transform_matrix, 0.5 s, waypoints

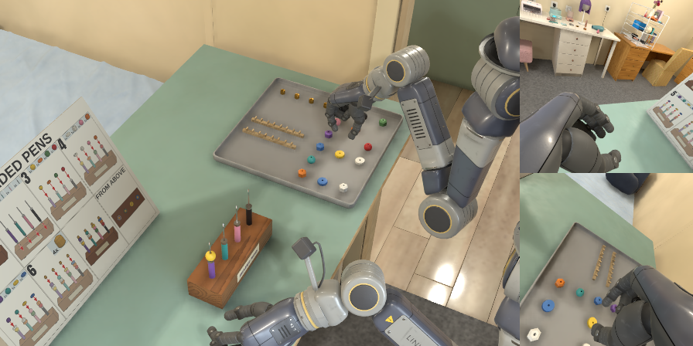R 351 -356 119, -1 0 -100, 87 -49 -1, 14, tips 15 26 125, 15 68 126, 6 43 74, -10 40 66, -21 39 59. L 526 191 160, 73 -37 -57, -45 -89 0, 25, tips 15 -27 124, 21 -66 125, 4 -67 125, -12 -67 122, -27 -69 109. Base. Camera 393 808 1111, 9 -71 -70, -99 -12 0
right matrix: 0.494 0.869 -0.011 0.351 0.870 -0.494 0.001 -0.356 -0.004 -0.010 -1.000 0.119; gripper: 0.014; thumb: 0.015 0.026 0.125; index: 0.015 0.068 0.126; middle: 0.006 0.043 0.074; ring: -0.010 0.040 0.066; little: -0.021 0.039 0.059
left matrix: 0.510 -0.454 0.731 0.526 -0.258 -0.891 -0.373 0.191 0.821 0.002 -0.571 0.160; gripper: 0.025; thumb: 0.015 -0.027 0.124; index: 0.021 -0.066 0.125; middle: 0.004 -0.067 0.125; ring: -0.012 -0.067 0.122; little: -0.027 -0.069 0.109
base: 0.000 0.000 0.000

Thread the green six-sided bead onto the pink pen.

right matrix: 0.767 0.641 0.000 0.249 0.641 -0.767 -0.002 -0.519 -0.001 0.002 -1.000 0.046; gripper: 0.015
left matrix: 0.510 -0.453 0.731 0.526 -0.259 -0.891 -0.372 0.191 0.821 0.001 -0.572 0.160; index: 0.021 -0.067 0.125
